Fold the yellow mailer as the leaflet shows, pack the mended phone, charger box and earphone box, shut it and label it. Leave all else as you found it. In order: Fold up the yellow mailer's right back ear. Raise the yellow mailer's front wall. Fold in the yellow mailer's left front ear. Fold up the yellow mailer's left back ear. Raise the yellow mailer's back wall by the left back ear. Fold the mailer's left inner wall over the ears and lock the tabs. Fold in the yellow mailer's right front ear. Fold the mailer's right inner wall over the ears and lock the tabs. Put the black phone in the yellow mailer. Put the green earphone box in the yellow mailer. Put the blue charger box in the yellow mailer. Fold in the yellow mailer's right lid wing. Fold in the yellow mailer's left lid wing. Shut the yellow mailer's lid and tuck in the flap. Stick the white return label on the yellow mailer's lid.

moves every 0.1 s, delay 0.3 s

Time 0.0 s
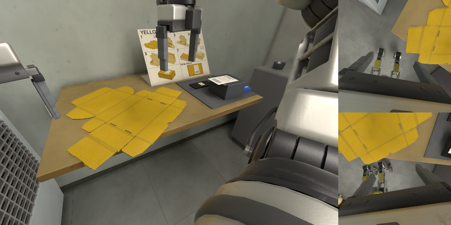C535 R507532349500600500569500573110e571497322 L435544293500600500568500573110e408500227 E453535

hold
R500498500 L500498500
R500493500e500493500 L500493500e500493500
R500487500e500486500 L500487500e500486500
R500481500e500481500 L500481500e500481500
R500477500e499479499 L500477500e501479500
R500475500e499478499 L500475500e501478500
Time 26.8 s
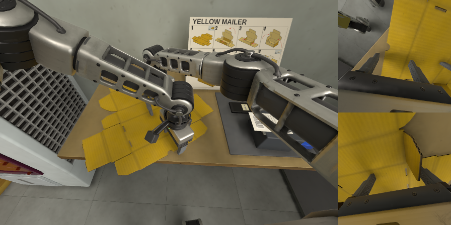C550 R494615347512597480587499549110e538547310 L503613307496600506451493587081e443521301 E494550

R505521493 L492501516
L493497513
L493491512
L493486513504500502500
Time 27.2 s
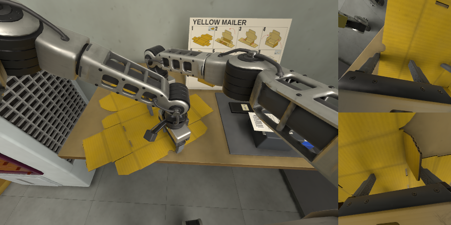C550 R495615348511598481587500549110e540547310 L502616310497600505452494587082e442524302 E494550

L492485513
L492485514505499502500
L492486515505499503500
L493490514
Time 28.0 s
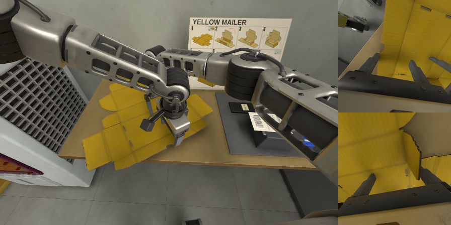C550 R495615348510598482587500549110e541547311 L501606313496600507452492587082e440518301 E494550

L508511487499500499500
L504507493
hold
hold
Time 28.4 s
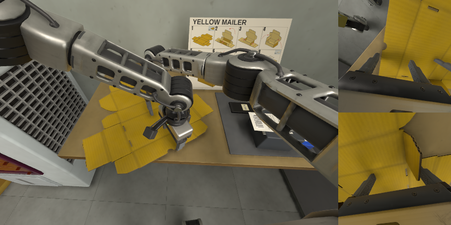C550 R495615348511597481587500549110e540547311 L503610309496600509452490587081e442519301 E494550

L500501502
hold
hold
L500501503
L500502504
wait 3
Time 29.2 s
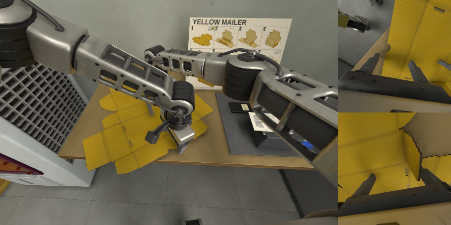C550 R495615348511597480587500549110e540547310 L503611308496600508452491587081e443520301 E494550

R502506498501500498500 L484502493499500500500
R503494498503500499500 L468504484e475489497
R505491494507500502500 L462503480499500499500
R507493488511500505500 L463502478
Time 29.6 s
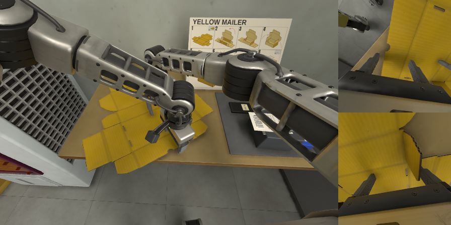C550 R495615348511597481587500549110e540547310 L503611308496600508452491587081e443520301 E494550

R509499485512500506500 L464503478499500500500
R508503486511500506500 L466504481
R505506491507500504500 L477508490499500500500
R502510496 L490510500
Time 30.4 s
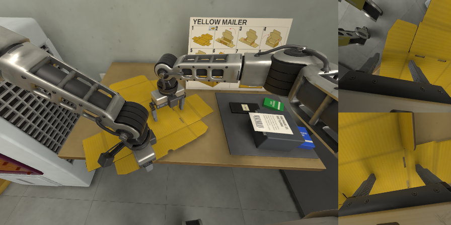C550 R499615340502600501587498549110e563546311 L478616295497600506452493587081e422517297 E494550

L495486510509500505500
R502521497 L495483510509500505500e510481497
L495482511509500505500
L495482512509500506500
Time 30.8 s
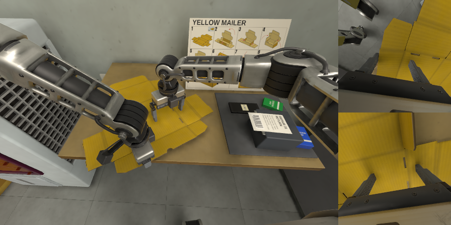C550 R499616341499600501587500549109e563547312 L477613298494599512452486587082e422516297 E494550

L494481514509499505500
L492482516508499505500
L490484520506500503500
L488487523504500502489
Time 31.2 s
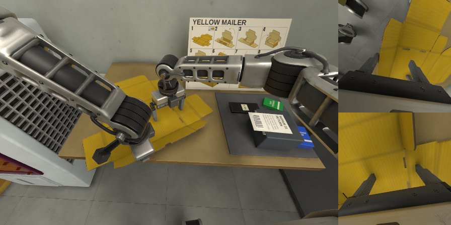C550 R499616341499600501587500549109e563547311 L475605301487596524454472584081e426508296 E494550

L487493525
L488501524501500501479
L488509523500500500500
L489517521499500499490
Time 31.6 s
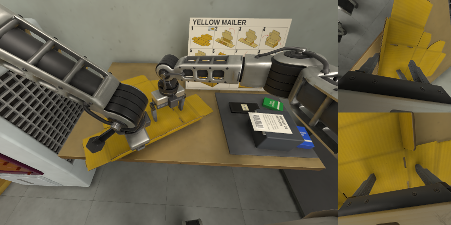C550 R499616341499600501587500549109e563547311 L471599308483594531455465582071e424503294 E494550

L491523516498499499500
L494526512497500499500e490527506
L496526509497500499500e488532506
L495528508e491532505
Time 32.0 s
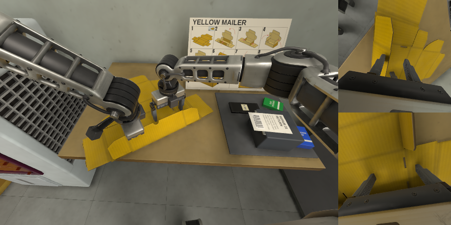C550 R499616341499600501587500549109e563547311 L467603316484594530454466582050e420506293 E494550

L496527507e498525505
hold
hold
hold
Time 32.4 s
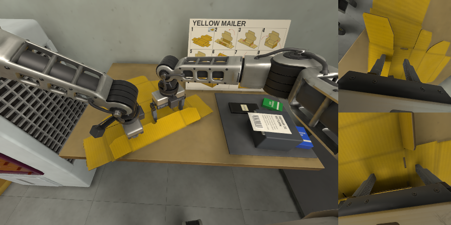C550 R499616342499600502587500548109e563547312 L466608319486595527454470583049e415515295 E494550

hold
hold
hold
hold
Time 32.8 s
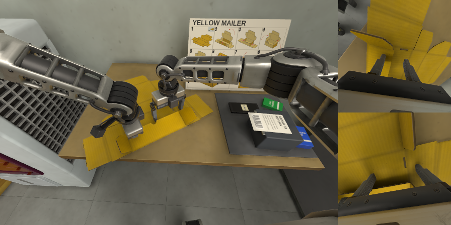C550 R499616341499600502587500549109e563547312 L466610319485595527454470583049e415517295 E494550

hold
hold
L500510501500501500460
L505495502498508501460
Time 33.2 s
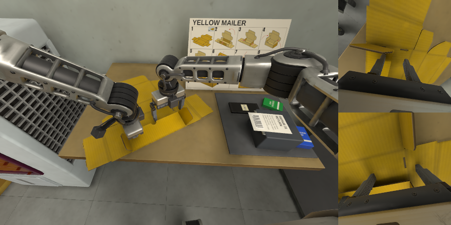C550 R499616341499600502587500549109e563547312 L466610319485595527454469583049e415517295 E494550

L510477503497515502460
L512465500498518501487
L512465488497519501500
L510473475496519501500
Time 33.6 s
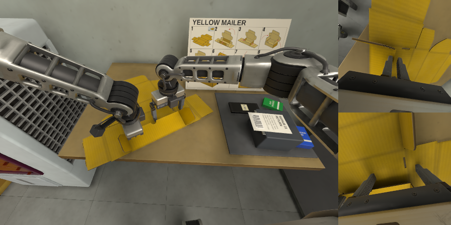C550 R499616341499600501588500548109e563547311 L467607318487596526461471587000e415516295 E494550

L509484465495519501500e499485493
L509494460495519501500e503489496
L510501459496519501500
L511506459496519501500
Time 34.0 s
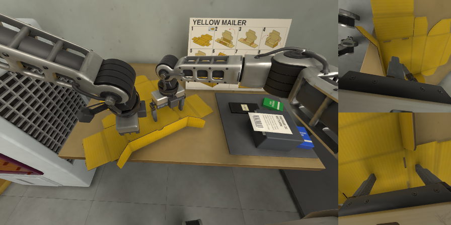C550 R499616341499600501588500548109e563547311 L472594310492597524488475596000e413507291 E494550

L510511462495519501500
L506524475495518502500
L501537488495518501500e512522512
L498544497495519501500
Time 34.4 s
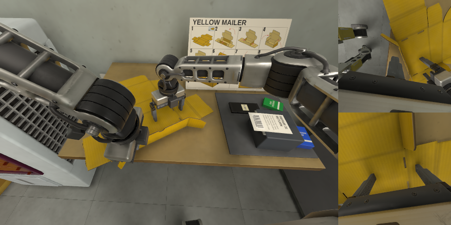C550 R499616341499600501588500548109e563547311 L477594291497598520516481597000e415504291 E494550

L493542502496519501500
L476528506496519501500e475517495
L459511510496518501500e448511479
L458503515496518501500e443510472
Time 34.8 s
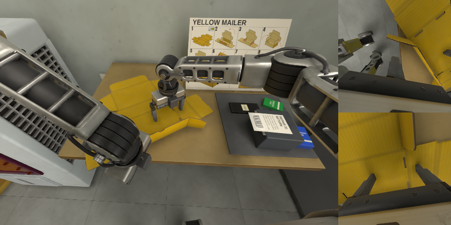C550 R499616341499600501588500548109e563547311 L477610286499599514544488589000e420513296 E494550

L467502519495519501500e456510474
L477501525495519502500e473512482
L485500529496519502500e483513489
L494501531496519501500e497511499
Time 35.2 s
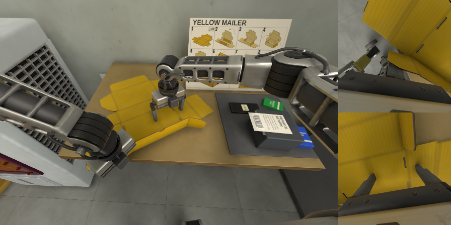C550 R499616341499600501588500548109e564547311 L462614291501600508566493574000e404519289 E494550

L502501532496517501500e509507508
L511501529498511501500e515502513
L517501525
L522501519
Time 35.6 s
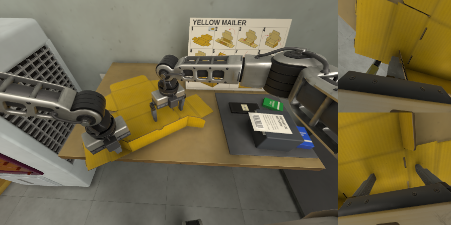C550 R499616341499600501588500548109e563547311 L457614302501600501584499554000e396524284 E494550

L524501513
L525501506
L523502501
L520502497
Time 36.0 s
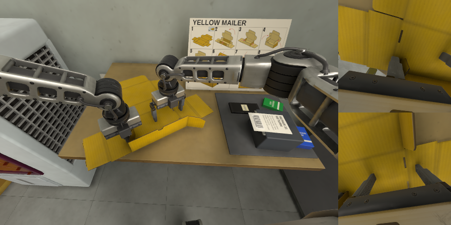C550 R499616341499600501588500548109e563547311 L465614311500600500588500548000e403526290 E494550

L514500497
L494497509
L473494524
L462493531
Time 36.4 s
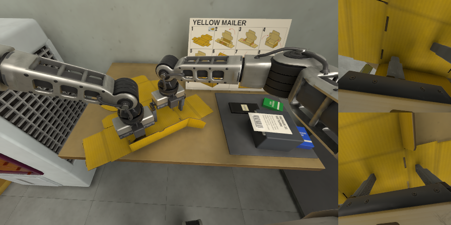C550 R499616341499600501588500548109e563547311 L474615311500600501588500548000e411527295 E494550

L461494531499500499540
L460496529500500498540
L458499526502500497540e478498484
L456502523502500497540e478501483
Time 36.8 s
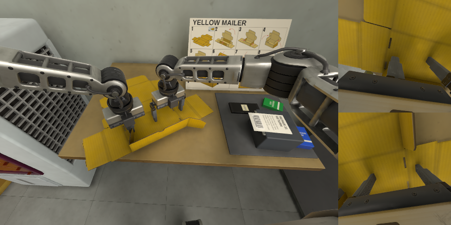C550 R499616341499600501588500548109e563547311 L463612320500600501588500548000e406526292 E494550

L459504521502500497540
L476513514
L493520507
L503516504
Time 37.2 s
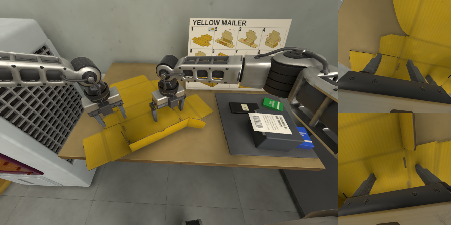C550 R499616341499600501588500548109e563547311 L445611330505600503588495548080e396526285 E494550

L506507504
L508502506
L509501507
L507496505502500496500
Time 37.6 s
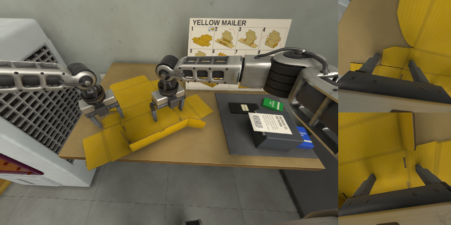C550 R499616341499600501588500548109e563547311 L442616333505600503588494548081e395530284 E494550

L507490505504500493500
L508484506505501490500
L509482506506501489500
L511481507507500489500
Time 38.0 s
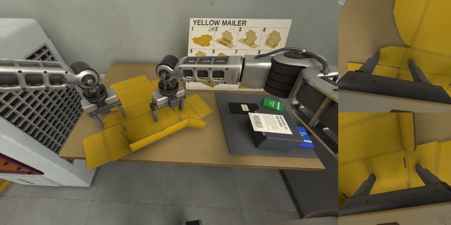C550 R499616341500600501588500548109e564547311 L444615334507600504587492548081e396530285 E494550

L513482509506500489500
L516482510506500489500
L519484511506500489500
L522488513505501491500
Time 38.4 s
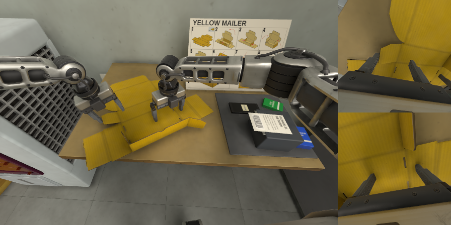C550 R499616341499600501588500548109e564547312 L445607335519598511586478547082e390529280 E494550

L525494515503501494489e509497509
L525502515e513501514
L523511514501500497482e513507514
L518519512500500498500e514508514
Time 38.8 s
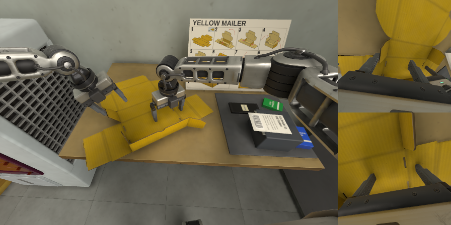C550 R499616341499600502588500548109e563547312 L451599338529594516583467545081e388527278 E494550

L514525509499500501491
L512523509499500502500
L508524506498500503500
L506523505
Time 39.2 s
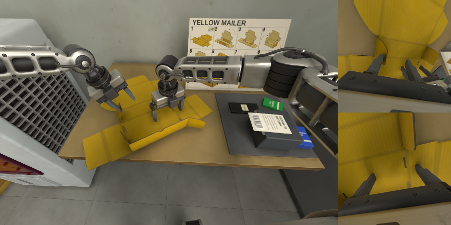C550 R499616341499600501588500548109e563547311 L460602342530594516582466545051e395528284 E494550

L502520506500500502500
L489510511502500507500
L475500518504499514460
L468496523505498518460
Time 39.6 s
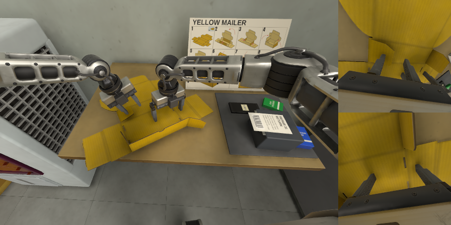C550 R499616341499600501588500548109e563547311 L463611344527595515584469545050e401532289 E494550

L470492523506498519460
L473494513506498517486
L476497501506498514500
L478500492503498510500e496487496
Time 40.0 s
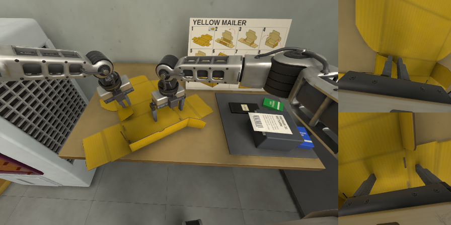C550 R499616341499600501588500548109e563547311 L453611351506598521588485546001e405529291 E494550

L481501488499498506500
L489501492
hold
hold
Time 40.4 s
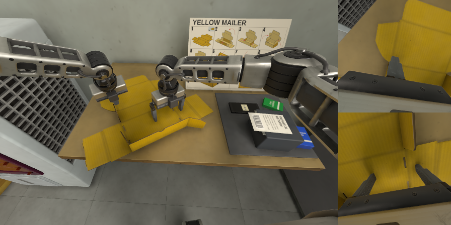C550 R499616341499600501588500548109e563547311 L443609351487595527588498547000e405524291 E494550

hold
hold
hold
L500503501
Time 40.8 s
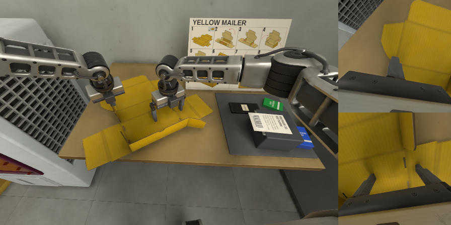C550 R499616341499600501588500548109e563547311 L442609349486596526588500548000e404523290 E494550

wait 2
L499502502
hold
L500501501
L503499496
L506496491500501500500
L507490487
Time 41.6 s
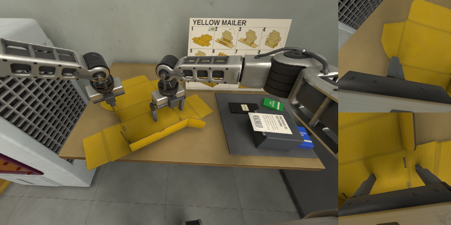C550 R499616341499600501588500548109e563547311 L442609349486596526588500548000e404523290 E494550

L509485484
L513485480
L516487476
L517493472
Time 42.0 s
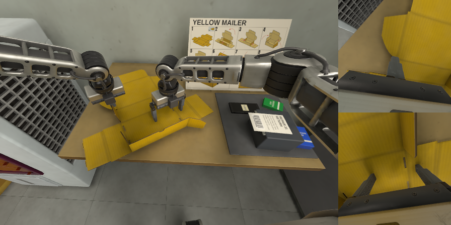C550 R499616341500600501588500548109e563547311 L444605345486595527588499547000e403520289 E494550

L518499471
L518505472
L517509475
L514511479
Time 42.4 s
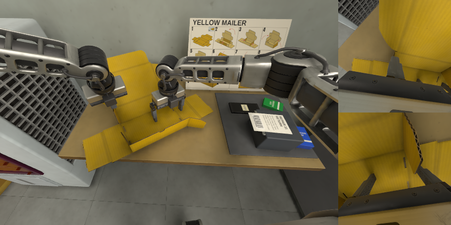C550 R499616341499600501587500549109e563547311 L449598335485595528588500547000e402515287 E494550

R502519498 L511511484e506501504
R503509500499501498500 L507508492
R505499503499502499460 L503505498
R514497509499502500460
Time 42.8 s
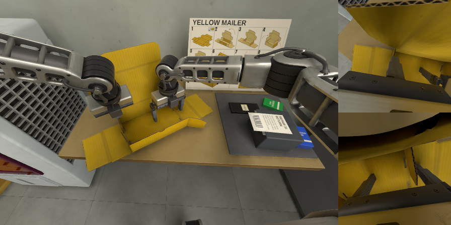C550 R499616341499600501587500549109e563547311 L455599325486595527588500547000e403514288 E494550

R520497513500501500460
R518499510500500500460
R511501506500500500460
R504502503500500500461
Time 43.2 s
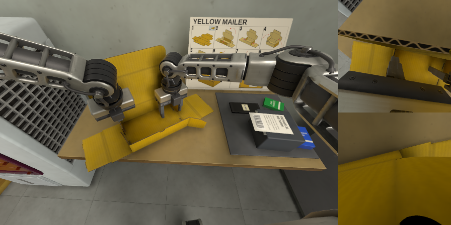C550 R503615343500600500588500548069e565546311 L457600323486595526588500547000e404514287 E494550

R501503501 L499501499499500499500
R500509500 L492493493495500497500
R500515500 L484487486491500495500
R500516500 L475493480490500495500
